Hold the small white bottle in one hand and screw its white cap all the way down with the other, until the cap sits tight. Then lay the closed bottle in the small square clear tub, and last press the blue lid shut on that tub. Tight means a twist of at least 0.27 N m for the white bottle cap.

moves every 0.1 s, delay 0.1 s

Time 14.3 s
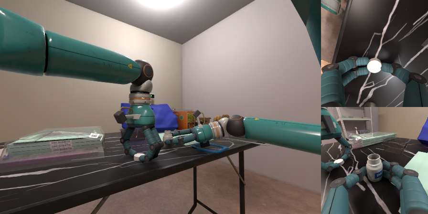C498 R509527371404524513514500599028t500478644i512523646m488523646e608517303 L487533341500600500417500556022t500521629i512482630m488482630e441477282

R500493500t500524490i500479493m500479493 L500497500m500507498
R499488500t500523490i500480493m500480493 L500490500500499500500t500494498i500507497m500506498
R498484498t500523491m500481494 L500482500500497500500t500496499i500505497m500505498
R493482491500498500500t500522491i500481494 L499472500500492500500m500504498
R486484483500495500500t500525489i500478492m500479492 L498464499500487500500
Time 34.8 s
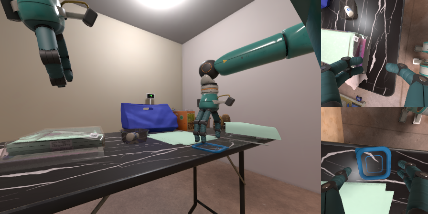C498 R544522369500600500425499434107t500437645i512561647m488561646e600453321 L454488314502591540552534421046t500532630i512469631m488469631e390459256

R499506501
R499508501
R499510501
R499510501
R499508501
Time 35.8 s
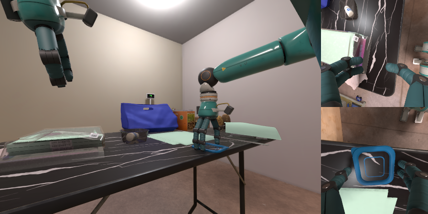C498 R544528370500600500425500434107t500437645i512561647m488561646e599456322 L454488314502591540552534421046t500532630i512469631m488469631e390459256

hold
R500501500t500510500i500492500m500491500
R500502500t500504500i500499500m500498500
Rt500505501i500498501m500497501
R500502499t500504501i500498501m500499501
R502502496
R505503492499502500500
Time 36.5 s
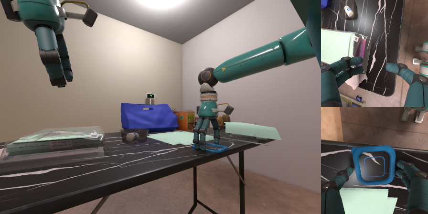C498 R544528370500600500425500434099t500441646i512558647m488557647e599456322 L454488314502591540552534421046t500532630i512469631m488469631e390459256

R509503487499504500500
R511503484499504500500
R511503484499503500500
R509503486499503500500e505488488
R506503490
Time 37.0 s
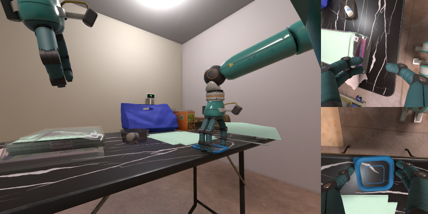C498 R548528364499600500422500437096t500444646i512557647m488556647e601448317 L454488314502591540552534421046t500532630i512469631m488469631e390459256

R504503494i500499500m500499500
Rt500499500i500500499m500500499
Rt500497500i500503500m500503500
Rt500494500i500505500m500505500
hold
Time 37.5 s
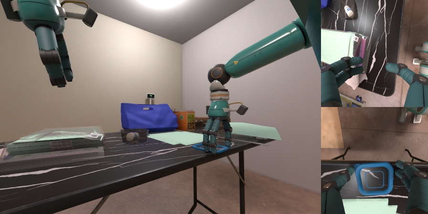C498 R549528362500600500421500438096t500443646i512557647m488557647e602446314 L454488314502591540552534421046t500532630i512469631m488469631e390459256

Rt500495499m500503499
Rt500496499m500502499
Rt500496499
hold
hold
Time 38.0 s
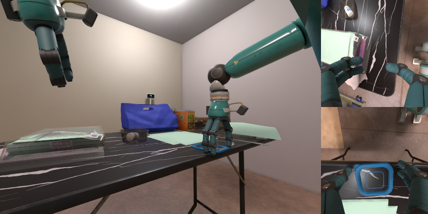C498 R549528361500600500421500439106t500438645i512561647m488561646e602446314 L454488314502591540552534421046t500532630i512469631m488469631e390459256

Rm500499500
Rt500498500m500500501
R499502502
R497501504500499501500
R493501508
R490501513500499500500t500501501i500501499m500499500
R486500518t500502501
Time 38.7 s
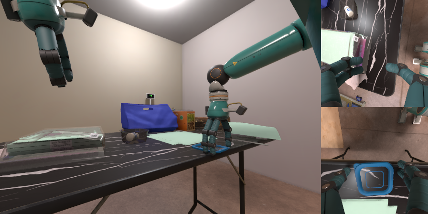C498 R549529362500600500422500438110t500435645i512561647m488562647e602447316 L454488314502591540552534421046t500532630i512469631m488469631e390459256

R484500522t500503501
R492502511
R496501505t500502500
R497501503500500501500t500502500
Rt500502500
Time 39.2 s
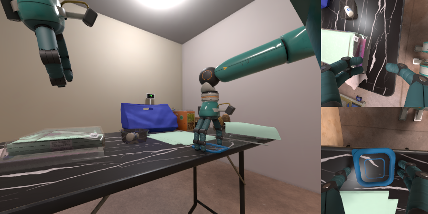C498 R544528369500600500422500437108t500436645i512562646m488562647e600455322 L454488314502591540552534421046t500532630i512469631m488469631e390459256

Rt500502500
Rt500505500i500495500m500496500
Rt500513500i500488500m500488500
Rt500508501i500498500m500499500
Ri500497501m500498501
Rt500504501i500498501m500498500
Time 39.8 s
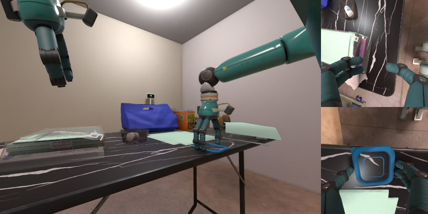C498 R544528369500600500422500437094t500443645i512554646m488555647e600455322 L454488314502591540552534421046t500532630i512469631m488469631e390459256

hold
Rm500497500
Rt500504500i500496500m500497500
Rt500505500
Ri500496500
Ri500496500m500497500
Rt500505500
R502501498i500496500m500497500
R503501496
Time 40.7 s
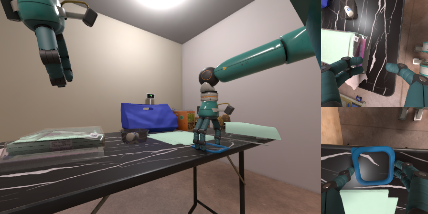C498 R544528369499600500422499437091t500445645i512553647m488553647e600455322 L454488314502591540552534421046t500532630i512469631m488469631e390459256

R505501493500501500500
R507501490
R508501488499501500500
R508501488
R507501489
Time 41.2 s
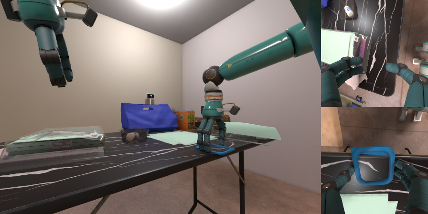C498 R546528365499600500422499438091t500445645i512553647m488553647e601450318 L454488314502591540552534421046t500532630i512469631m488469631e390459256

R506501491
R504501495
R503501497t500504500i500497500
Rt500501500i500499500m500499500
Rt500499500i500501500m500501500
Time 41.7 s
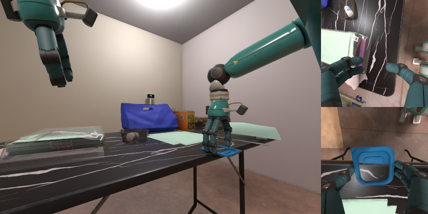C498 R549528361500600500421499438091t500445645i512553646m488553647e602446314 L454488314502591540552533421046t500532630i512469631m488469631e390459256

R500501500t500498500i500502500m500502500
Rt500497500i500504500m500504500
Rt500495500i500505500m500505500
Rt500493500i500506500m500507500
Rt500493500m500505500
Rm500502500
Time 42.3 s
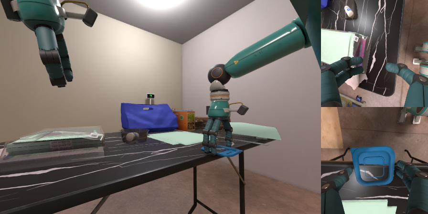C498 R549528361500600500421499438104t500439645i512560647m488560647e602445314 L454488314502591540552534421046t500532630i512469631m488469631e390459256

hold
hold
hold
R501500499t500499501
R503500497t500500501
R505500495
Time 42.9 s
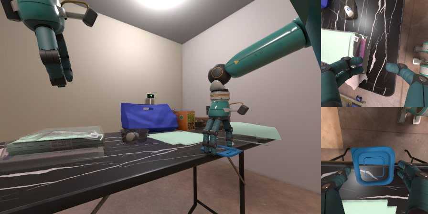C498 R549528361500600500421499438108t500435645i512561647m488561647e602445314 L454488314502591540552533421046t500532630i512469631m488469631e390459256

R507500492t500501500
R507501491t500502500
R507502492
R505503494t500502500
R503505496
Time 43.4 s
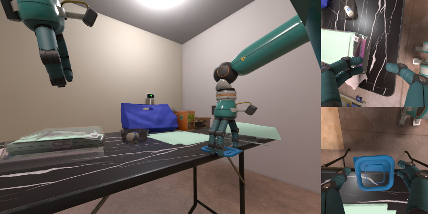C498 R553528357500600500422500438108t500436645i512561647m488561647e602441310 L454488314502591540552534421046t500532630i512469631m488469631e390459256

hold
R500502500
hold
hold
hold
Rt500508500i500491500m500492500
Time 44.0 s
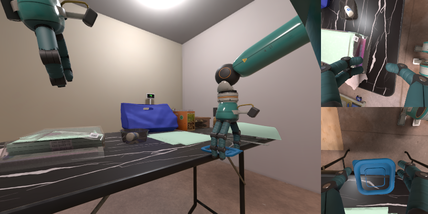C498 R553530356499600499421499438106t500438646i512561647m488561647e602440309 L454488314502591540552534421046t500532630i512469631m488469631e390459256

Rt500512500i500488500m500488500
Rm500489500
Rt500501500m500501500
Rt500498500i500499500m500498500
Rt500503501i500496501m500495501
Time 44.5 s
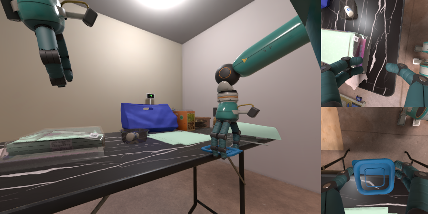C498 R553530356499600499421499438093t500443645i512552646m488555646e602440309 L454488314502591540552534421046t500532630i512469631m488469631e390459256

Rt500508502i500494501m500492501
Rt500508501
R500499500t500511500i500492500m500491500
R499497500
R496491503500499500500
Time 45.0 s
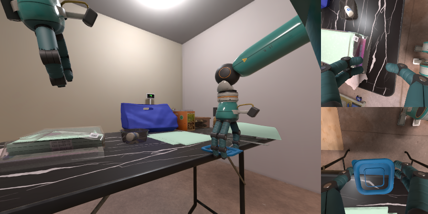C498 R553530356499600499421499438091t500444646i512551647m488553647e602440309 L454488314502591540552534421046t500532630i512469631m488469631e390459256

R491483506500496500500t500509501
R484475510500492500500
R475468515500488500500
R465468519500483500500
R458473522500478500500
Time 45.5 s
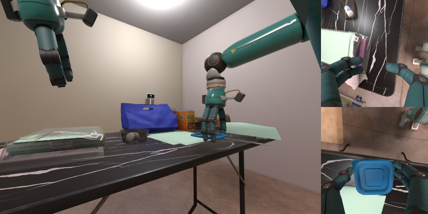C498 R546519360499600499429499430091t500443646i512550647m488552647e602444313 L454488314502591540552534421046t500532630i512469631m488469631e390459256

R452482524500473500500e468558550
R447490525501470500500e452553549
R443494524501468500500e442539542
R443497523501468500500e442518531
R443498524501467500500e442501523
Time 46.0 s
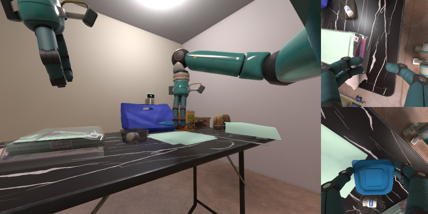C498 R519510373499600498472498404091t500443646i512550647m488552647e582471338 L454488314502591540552534421046t500532630i512469631m488469631e390459256

R443499525501467500500e441495517
R444501525501468500500e440496512
R444503525501468501500
R448504523501471501500
R456504519501475501500
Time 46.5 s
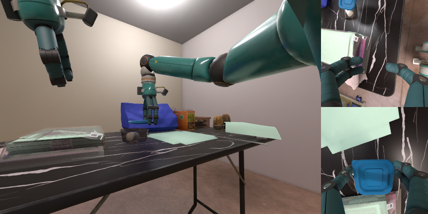C499 R485510387501600498539498408091t500443646i512550647m488552647e547470346 L453488313502591540552533421046t500532630i512469631m488469631e390458255

R467504515501481501500
R480504510501488501500
R491504505501494500500
hold
R500501501
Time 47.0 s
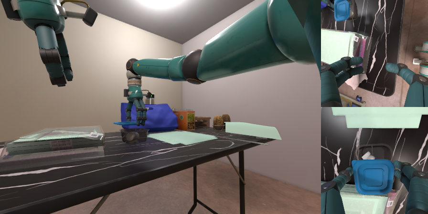C499 R473512392501600499561498421091t500443646i512550647m488552647e526469344 L453488313502591540552534421046t500532630i512469631m488469631e390458255

hold
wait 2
R501500502
R503501503500500501500
R506503504501499501500
R509505505
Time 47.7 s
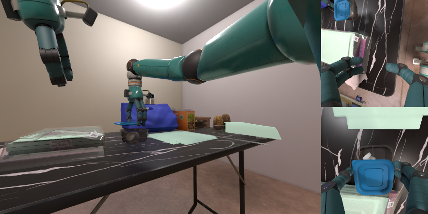C499 R473512393500600499561499421091t500443646i512550647m488552647e527469344 L453488313502591540552533421046t500532630i512469631m488469631e390458255

R510506506500499501500
R510506506500499501500
R508506505
R505507503500499500500
R502507502
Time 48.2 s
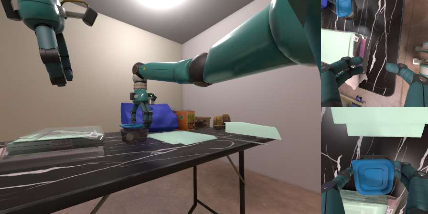C499 R478515396499600500562501422091t500443646i512550647m488552647e531471345 L453488313502591540552534421046t500532630i512469631m488469631e390458255

R500506501
R500505500
R500503500t500508500i500496500m500494500
Rt500503500i500498500m500498500
Rt500499500i500501500m500501500
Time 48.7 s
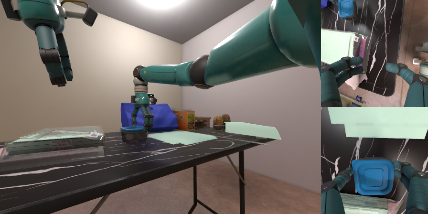C499 R479518396499600500563501422091t500443646i512550647m488552646e532472345 L453488313502591540552534421046t500532630i512469631m488469631e390458255

Rt500498500i500502500m500502500
Rt500497500i500503500m500503500
Rt500496500i500504500m500504500
Rt500498500i500505500
Rt500501500
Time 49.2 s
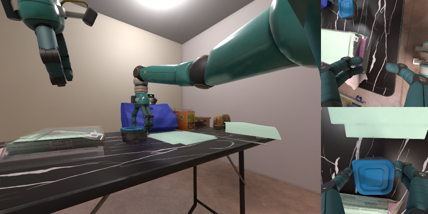C499 R479518396499600500563501422096t500440645i512553647m488555646e532472345 L453488313502591540552534421046t500532630i512469631m488469631e390458255

hold
Rt500502500
Ri500501500
R500498500
R500496500
R499494499
R498493498t500505500i500496500m500495500
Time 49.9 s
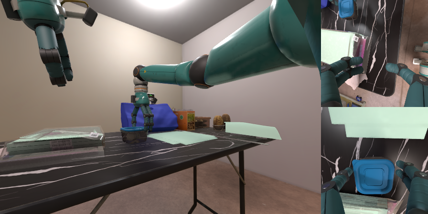C499 R479517396499600500563501422099t500441645i512557647m488558646e532472345 L453488313502591540552533421046t500532630i512469631m488469631e390458255

R496493497t500512500i500488500m500487500
R494494496
R492496495t500508500i500489500m500494500
R491498495499500499500t500505500i500495500m500495500
R492500495t500504500i500497500
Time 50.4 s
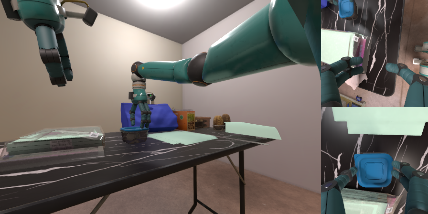C499 R476514395499600500563501422077t500452645i512546647m488546646e530470345 L453488313502591540552534421046t500532630i512469631m488469631e390458255

R493500496t500497500i500497500m500495500
R496499497t500498500i500499500m500498500
R497499498t500499500i500499500
Rt500505500i500496500m500496500
Rt500501500i500499500m500499500
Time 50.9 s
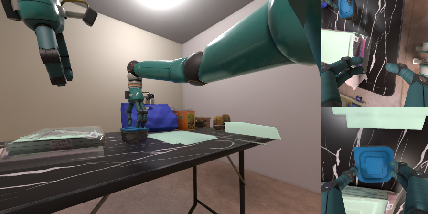C499 R473513393500600499563499422073t500453645i512542647m488542646e527470344 L453488313502591540552534421046t500532630i512469631m488469631e390458255

Rt500505500i500497500m500497500
Rt500501500i500502500m500502500
hold
R500501500
R500503500
R500505500
R500506500
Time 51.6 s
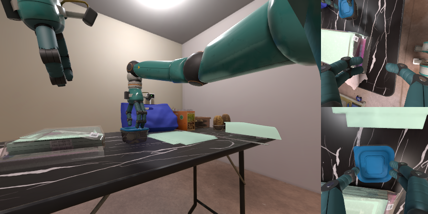C499 R473514393500600499563499422068t500456645i512542647m488542646e527470344 L453488313502591540552534421046t500532630i512469631m488469631e390458255

R500507500
R500510500
R500513500500500499500
R500515501
R500516501i500501501m500501501
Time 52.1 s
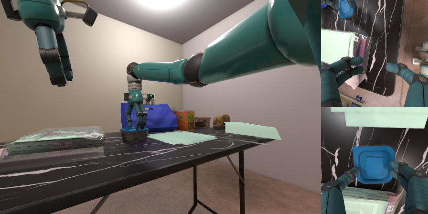C498 R473515394500600499563499422069t500456645i512542646m488542646e527471346 L454488314502591541552534421046t500532630i512469631m488469631e390458257

R501517501
Rt500501500
Ri500501502
Rm500502502
hold
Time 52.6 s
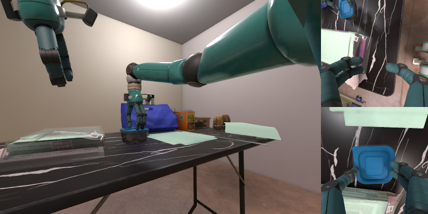C497 R473515394501600499563498422069t500456645i512542646m488542646e527471346 L454488314502591541552534421046t500532630i512469631m488469631e390459257

R501516502i500502502
R501514502
R501511502t500501501
R501504502
R502496501m500502501
R504486496504500503500i500501501
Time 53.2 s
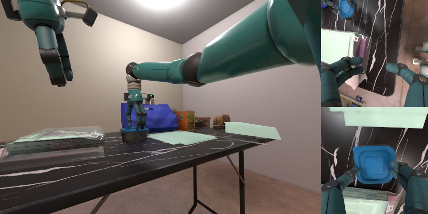C498 R473515393501600498563498422069t500457646i512543647m488543647e527470345 L454488314502591540552534421046t500532630i512469631m488469631e390458257

R506475490506500504500t500495500i500504500m500505500
R509472484509500506500t500486499i500512499m500512499
R512473480512500507500t500485499i500514499m500513499
R515474476514500508500i500510499
R515474474515500509500t500495500
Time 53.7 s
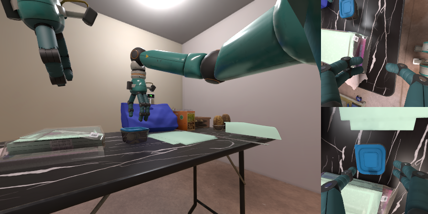C499 R476503386493599513562514423090t500446646i512553647m488553647e543468346 L453488313502591540552533421046t500532630i512469631m488469631e390458255

R512479477512500508500
R508486484508499505500
R504493491504499502500
hold
hold
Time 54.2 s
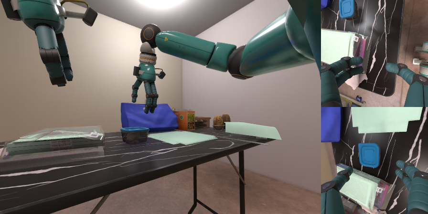C499 R482493377482593532559536428099t500441645i512558647m488557647e560465344 L453488313502591540552533421046t500532630i512469631m488469631e390458255

hold
R500500500500500500500
hold
hold
hold
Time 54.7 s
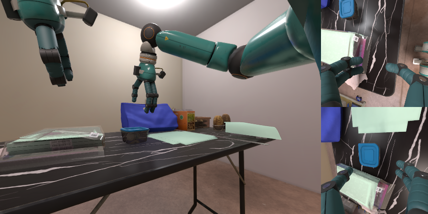C499 R482493377482593532559536428099t500441646i512558647m488557647e560465344 L453488313502591540552534421046t500532630i512469631m488469631e390458255

hold
hold
hold
hold
hold
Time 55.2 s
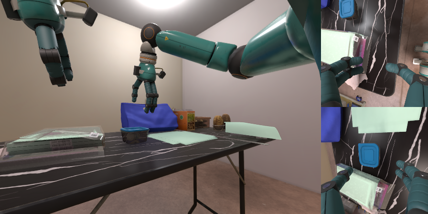C499 R482493377482593532559536428099t500441646i512558647m488557647e560465344 L453488313502591540552534421046t500532630i512469631m488469631e390458255

done
